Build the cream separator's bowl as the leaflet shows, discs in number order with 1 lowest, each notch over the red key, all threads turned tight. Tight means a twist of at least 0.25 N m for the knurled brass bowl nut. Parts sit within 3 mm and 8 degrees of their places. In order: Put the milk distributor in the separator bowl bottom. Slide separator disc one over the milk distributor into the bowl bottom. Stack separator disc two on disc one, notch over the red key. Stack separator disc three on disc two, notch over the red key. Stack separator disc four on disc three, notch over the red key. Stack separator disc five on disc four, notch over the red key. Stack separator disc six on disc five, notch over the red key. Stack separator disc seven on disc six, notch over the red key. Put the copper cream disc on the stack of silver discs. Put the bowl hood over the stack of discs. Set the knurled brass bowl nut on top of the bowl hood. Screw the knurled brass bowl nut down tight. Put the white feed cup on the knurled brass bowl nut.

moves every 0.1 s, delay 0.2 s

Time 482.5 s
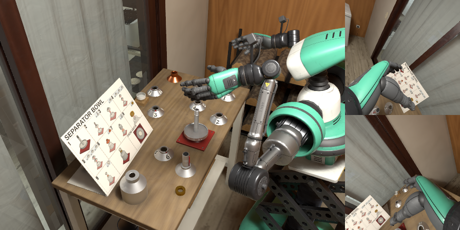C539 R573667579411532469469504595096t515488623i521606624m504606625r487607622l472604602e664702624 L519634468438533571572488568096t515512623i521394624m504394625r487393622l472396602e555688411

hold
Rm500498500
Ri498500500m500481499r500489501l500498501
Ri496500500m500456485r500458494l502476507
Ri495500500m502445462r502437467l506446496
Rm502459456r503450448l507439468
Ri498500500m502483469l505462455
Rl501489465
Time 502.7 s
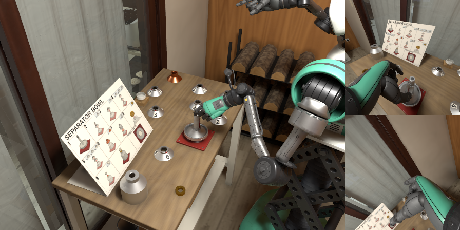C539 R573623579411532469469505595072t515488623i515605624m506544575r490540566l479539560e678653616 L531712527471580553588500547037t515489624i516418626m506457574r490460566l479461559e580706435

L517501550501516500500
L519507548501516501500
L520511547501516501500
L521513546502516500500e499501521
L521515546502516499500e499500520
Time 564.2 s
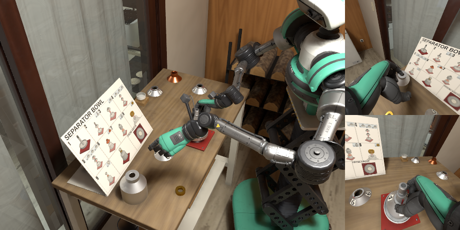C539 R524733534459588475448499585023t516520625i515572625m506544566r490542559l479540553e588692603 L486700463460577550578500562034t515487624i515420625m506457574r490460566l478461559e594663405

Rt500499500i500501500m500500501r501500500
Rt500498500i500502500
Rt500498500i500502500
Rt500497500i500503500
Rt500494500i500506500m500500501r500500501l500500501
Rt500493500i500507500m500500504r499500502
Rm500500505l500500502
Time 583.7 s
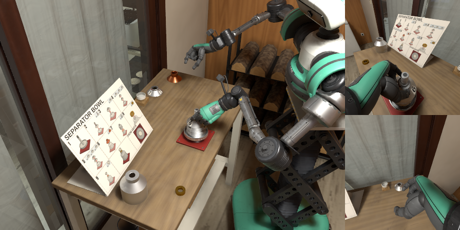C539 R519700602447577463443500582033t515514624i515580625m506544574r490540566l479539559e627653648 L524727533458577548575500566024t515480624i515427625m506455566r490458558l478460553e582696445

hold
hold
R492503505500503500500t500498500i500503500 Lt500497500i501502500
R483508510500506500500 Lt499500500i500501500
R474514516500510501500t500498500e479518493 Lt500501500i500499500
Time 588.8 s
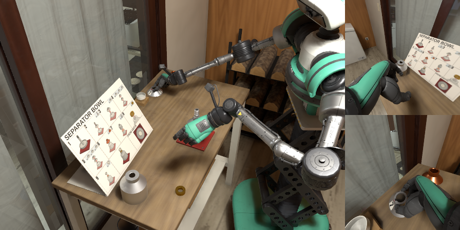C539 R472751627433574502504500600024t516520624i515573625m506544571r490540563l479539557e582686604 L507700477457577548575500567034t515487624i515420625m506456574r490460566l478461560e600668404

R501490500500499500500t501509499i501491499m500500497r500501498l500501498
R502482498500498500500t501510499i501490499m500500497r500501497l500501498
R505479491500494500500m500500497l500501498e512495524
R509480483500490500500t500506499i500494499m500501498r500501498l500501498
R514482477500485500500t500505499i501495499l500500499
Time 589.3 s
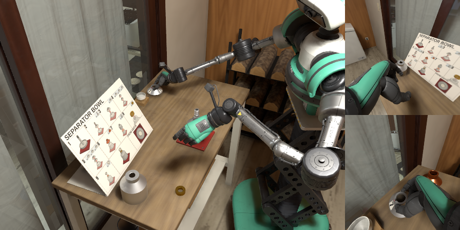C539 R472747627433574502502500600023t515520624i515573625m506544567r490541560l479541554e584685608 L507700477457577548575500567034t515487624i515420625m506456574r490460566l478461560e600668404

R516483473500483500500t500506499i501494499
R517484471500482500500t500508499i501492499
R517484471499481499500t501509499i501491499m500500499r499501499
R516483471499481499500t501510498i501490498l500501499
R515483471499481500500t501512498i501489498e515487519
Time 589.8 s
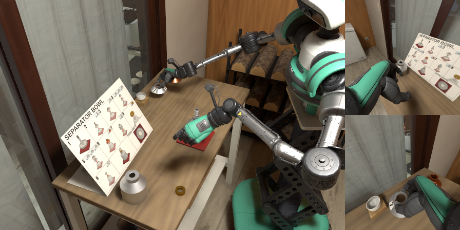C539 R480737614435574485477499597024t515520624i515573625m506545565r490542558l478541552e595683623 L507700477457577548575500567034t515487624i515420625m506456574r490460566l478461560e600668404

R516484471499481500500m500500499r500500499e513487517
R516483471500481500500e512487515
R516484471500481500500e511488513
R515483471499482500500e509487512
R515484471499482500500
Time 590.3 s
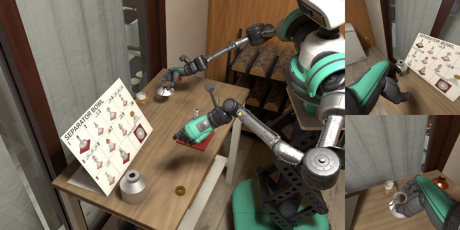C539 R489728597445575464445500584023t515520624i515572625m506545563r490543556l478542551e603677633 L507700477457577548575500567034t515487624i515420625m506456574r490460566l478461560e600668404

R515483471500481500500
R515483471500481500500
R515483471499482500500
R514483471499482500500
R515483471500482500500
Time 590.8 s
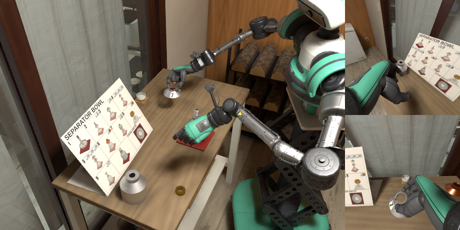C539 R498720581460575447420500560023t515520624i515572625m506545563r490543556l478542551e607671638 L507700477457577548575500567034t515487624i515420625m506456574r490460566l478461560e600668404

R515483471500482500500
R515484470499481500500
R515484470499481500500
R514484470500482500500
R515486469500482499500e490491498
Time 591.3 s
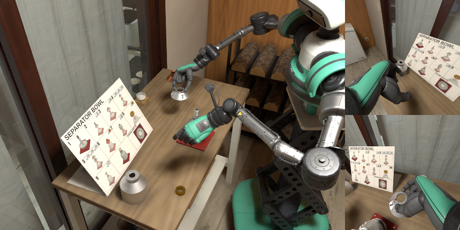C539 R507711565480575437405500531023t515520624i515572625m506545563r490543556l478542551e607666640 L507700477457577548575500567034t515487624i515420625m506456574r490460566l478461560e600668404

R515488469500482499500e489492497
R515490468499482500500e488496495
R516493468499481500500
R516499469500481500500t500509498i501491498
R514504471500482500500t500508499i501492499
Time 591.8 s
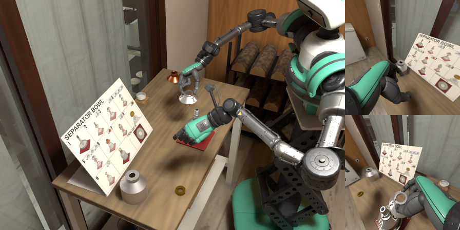C539 R516704548502575433400501498023t515520624i515572625m506545563r490543556l478542551e602662639 L507700477457577548575500567034t515487624i515420625m506456574r490460566l478461560e600668404

R510512477500483500500t500507499i501493499
R507517485500484500500t500505499i501496499m500500501r500500501l501499501
R503517493499488500500m500500502
R501513497499492500500m500500503r500499502l501499502
R500507500500496500500
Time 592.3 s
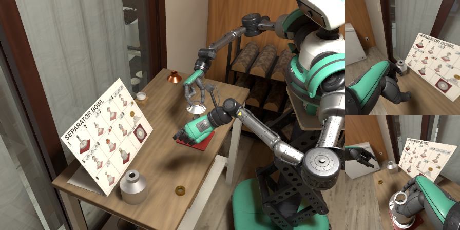C539 R523709534525574438407501463024t515520624i515573625m506545563r490543557l478541552e594667632 L507700477457577548575500567034t515487624i515420625m506456574r490460566l478461560e600668404

hold
hold
R500500500
hold
hold
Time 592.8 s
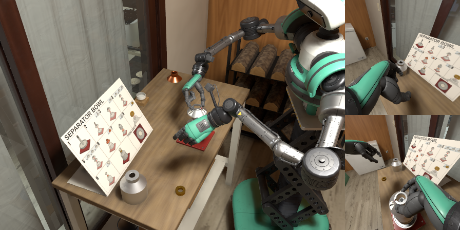C539 R523712534528574439409501458024t515520624i515573625m506545566r490542559l479541553e594669631 L507700477457577548575500567034t515487624i515420625m506456574r490460566l478461560e600668404

hold
R500504500500498501500
R500510500500497501500
R500518500
R500523500500499500500
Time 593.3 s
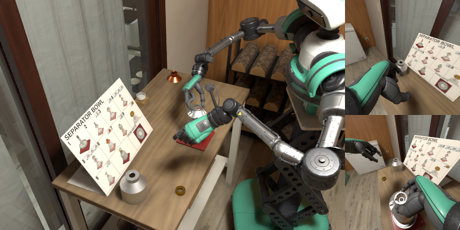C539 R523713534529574440410500457024t515520624i515573625m506545566r490542559l479541553e594669631 L507700477457577548575500567034t515487624i515420625m506456574r490460566l478461560e600668404

R500522500
R500517501
R500512500
R500510500e499501498
R500508500
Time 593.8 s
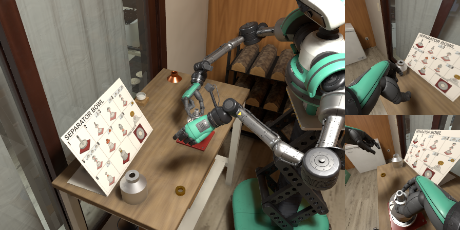C539 R523724534530574440410500456024t515520624i515573625m506545566r490542559l479541553e594674628 L507700477457577548575500567034t515487624i515420625m506456574r490460566l478461560e600668404

R500507500
R501505500
hold
Rt500506499i500494499
Rt501507499i501493499
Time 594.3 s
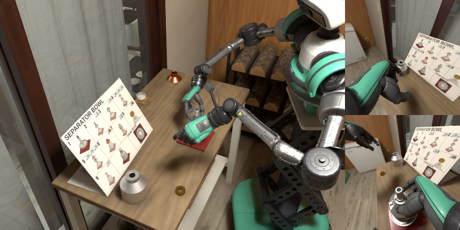C539 R523727534530574440410500456024t516520624i515573625m506545566r490542559l479541553e594675627 L507700477457577548575500567034t515487624i515420625m506456574r490460566l478461560e600668404

Rt501509499i501492499m500500499r500501499l500500499
Rt500510499i501491499m500500498r500501498l500501498
Rt500508499i501493499l500501499
Rt500502500i500498500m500500501r500499500l500500501
Rt500499500i500501500r500499501 L500500500
Rt500498500i500501500
Rt500498500i500502500r500500501
Rt500497500i500502500
R500500500t500494500i500506500m500500501r500500502l501500501
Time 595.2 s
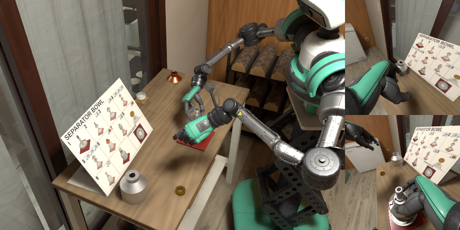C539 R523727534530574440410500456026t517519624i515574625m506545566r490542558l478541553e594675627 L507700477457577548575500567034t515487624i515420625m506456574r490460566l478461560e600668404

Rt499494500i499508500m500499504l501498503
Ri500506500m500499505r500500502l501499504
Rt499498500i500502500m500500505r500500502l500499504
Rm500500504r500500502l500500503
Rm500500503r500500502
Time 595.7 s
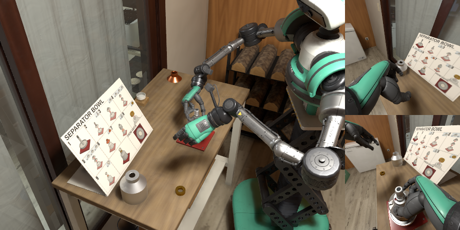C539 R523728534530574440410500456036t516512625i515582625m506544570r490541561l479540556e594675627 L507700477457577548575500567034t515487624i515420625m506456574r490460566l478461560e600668404

R500498501r500500502l500500501
R497492506r500500502l500500501
R494484513r500500502
R491478525500503500500
R490476536500506500500r500499501
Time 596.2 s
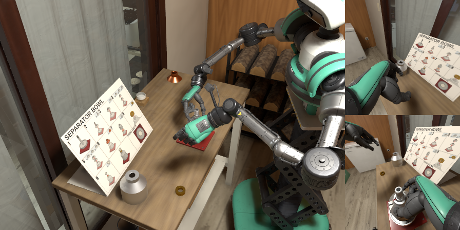C539 R523726535530574440410500456037t515511625i515582625m506544574r490541564l478539559e594675628 L507700477457577548575500567034t515487624i515420625m506456574r490460566l478461560e600668404

R491483545500511500500r500499501
R494493550500516500500
R496499551500518500500e528482522
R496499551500519500500e525483518
R496500550500519500500e525485515
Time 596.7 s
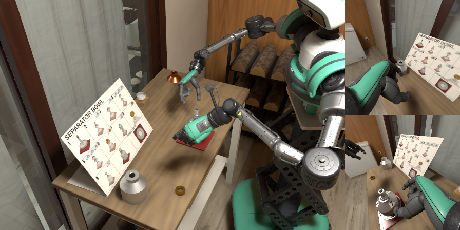C539 R518717555520575436404500471037t515511625i515582625m506544574r490540566l478539559e602668637 L507700477457577548575500567034t515487624i515420625m506456574r490460566l478461560e600668404

R496503550500518500500
R496503550501518500500
R496503550501518500500
R496503549500519500500
R495504550500519500500
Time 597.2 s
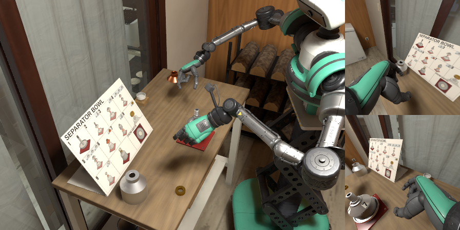C539 R514718582497575434400500505037t515511625i515582625m506544574r490540566l478539559e615660645 L507700477457577548575500567034t515487624i515420625m506456574r490460566l478461560e600668404

R495505550500518500500
R496506549501518500500
R496507549501519500500
R495507548500519500500
R495509548500519500500
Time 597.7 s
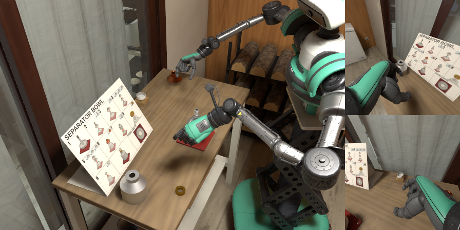C539 R511720609474575439408500538037t515511625i515582625m506544574r490540566l478539559e623656647 L507700477457577548575500567034t515487624i515420625m506456574r490460566l478461560e600668404

R496511547500519500500
R495513546500519500500
R495515546501519500500
R495517545501519500500
R495519544500519500500
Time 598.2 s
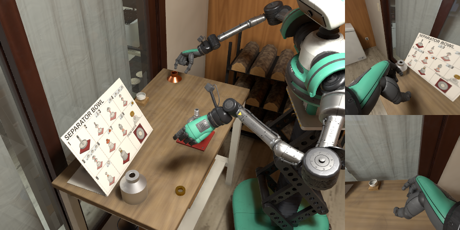C539 R508726635455575451426500568037t515511625i515582625m506544574r490540566l478539559e625657648 L507700477457577548575500567034t515487624i515420625m506456574r490460566l478461560e600668404

R495520542500518500500e488513495
R495520538500517500500e486514494
R496515529501513500500e490514494
R498511519501509499500
R499505509500505500500
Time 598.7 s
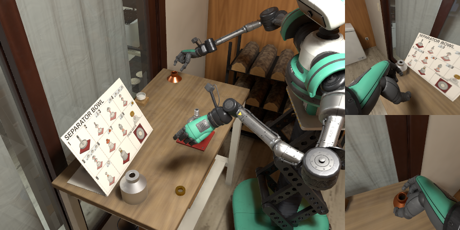C539 R504736659442575468452500588036t515511625i515582625m506544574r490540566l478539559e620664645 L507700477457577548575500567034t515487624i515420625m506456574r490460566l478461560e600668404

hold
hold
hold
hold
hold
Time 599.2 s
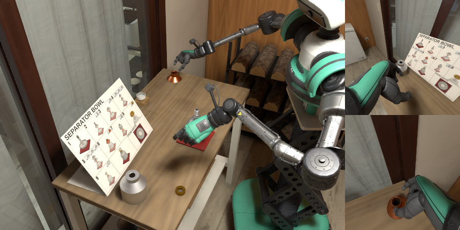C539 R504739664439575473460500592036t515511625i515582625m506544574r490540566l478539559e619667644 L507700477457577548575500567034t515487624i515420625m506456574r490460566l478461560e600668404

R496506498t500502500i500497500
R491513495500500499500t500503500
R489517494t500508499i500493499m500500498r500500498l501500499
R490517495t499500500i500499500m500500501r500500501l501500500
R493515496t500504500i500495500m500499500r499500500
R498512498t500498500i500502500m500500501r500500501
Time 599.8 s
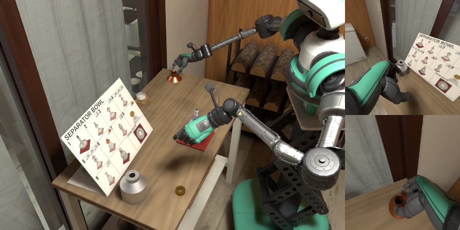C539 R500745662440576473460500591029t515516624i515577625m506544573r490540565l479539559e615671641 L507700477457577548575500567034t515487624i515420625m506456574r490460566l478461560e600668404

R500506500i500502500
hold
R500500500
hold
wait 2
Rt500505500i500495500
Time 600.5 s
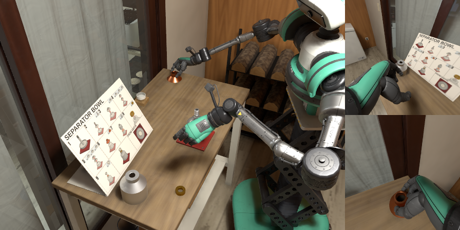C539 R499749661440576473460500592032t515515624i515579625m506544574r490540566l479539559e612675639 L507700477457577548575500567034t515487624i515420625m506456574r490460566l478461560e600668404

hold
Rt500505500i500495500
Rt500504500i500495500
Rt500503500i500495500
Rt500503500i499500500
Ri500497500
Rt500507499i501493499m500500498r500500498l500500498
Rt501511498i502488498m500500497r500500497
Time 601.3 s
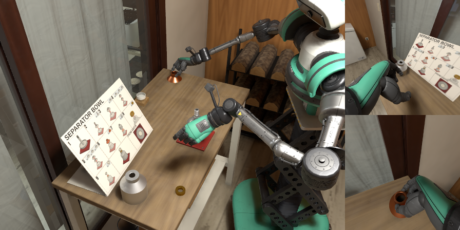C539 R499749661440576473460500592023t515520624i515573626m506544574r490540566l479539559e612675639 L507700477457577548575500567034t515487624i515420625m506456574r490460566l478461560e600668404

Rm500500497l501500497
R500499500t501512498i501487497m500500497r500500497
R500498500m500500497r500500497l501500498
R500493499m500500497l500500498
R500485498m500500497r500500497l500500498
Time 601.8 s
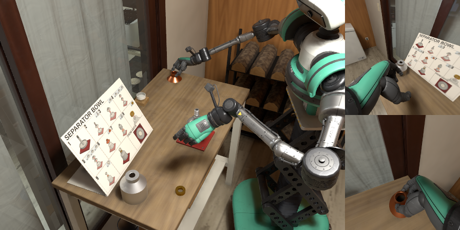C539 R499749661440576473460500592021t515521624i515571625m506544570r490540562l479539556e612675639 L507700477457577548575500567034t515487624i515420625m506456574r490460566l478461560e600668404

R502478491501499500500
R504477479501498500500m500500497r500501497l500501498
R506478466500496500500
R508480456499494500500i502488498m500500497l500501498
R509480451500494500500m500501498r499501499
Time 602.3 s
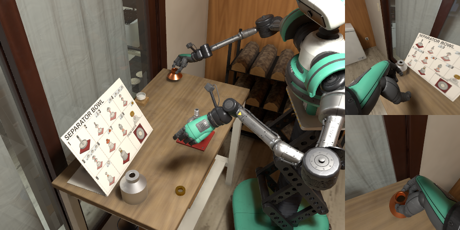C539 R500740655441576473458499591021t515521624i515571625m506544566r491541558l479540553e616671642 L507700477457577548575500567034t515487624i515420625m506456574r490460566l478461560e600668404

R510482449500494500500e509487506
R509481448499493500500
R509481448499493500500r500501499l500501499
R510482448500493499500
R509481449500493500500
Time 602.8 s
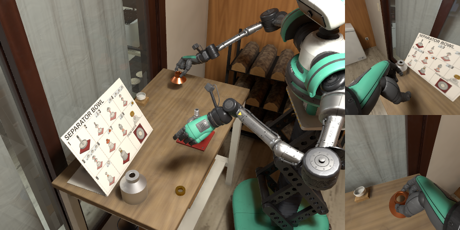C539 R505730628444576466448500586022t515521624i516571626m506545563r490542557l479541552e621664645 L507700477457577548575500567034t515487624i515420625m506456574r490460566l478461560e600668404

R509480449499493500500
R509481448499493500500
R509481448500493500500
R509481449500494500500
R509481449500494500500e486507494
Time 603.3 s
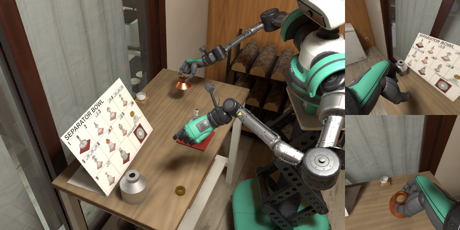C539 R511720600449576460438500579022t515521624i516571626m506545563r490542556l478542551e621664645 L507700477457577548575500567034t515487624i515420625m506456574r490460566l478461560e600668404

R509481448499493500500
R509481449499493500500
R509481449500494500500
R509482449500494500500
R509484448500493500500e474514482
